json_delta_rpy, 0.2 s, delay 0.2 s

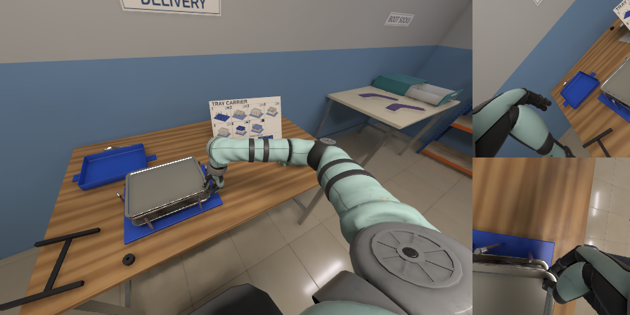R 498 -121 121, 41 62 -67, -46 -49 -74, 0, tips 11 37 101, 16 48 106, 2 48 106. L 466 312 469, 0 0 -100, -100 0 0, 81, tips 13 10 103, 18 -89 104, 3 -90 105. Base. Head -27 37. Camera 126 -39 613, 64 -36 -68, -45 -89 5

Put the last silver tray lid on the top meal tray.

{"right": {"position": {"x": -0.4, "y": -1.4, "z": 0.8}, "rotation": {"roll": -0.3, "pitch": 0.2, "yaw": 0.2}, "grip": 0.01, "thumb": {"thumb_x": -2.0, "thumb_y": -8.5, "thumb_z": 3.3}, "index": {"index_x": -0.1, "index_y": 8.6, "index_z": 2.7}, "middle": {"middle_x": -1.0, "middle_y": 6.0, "middle_z": 2.6}}}
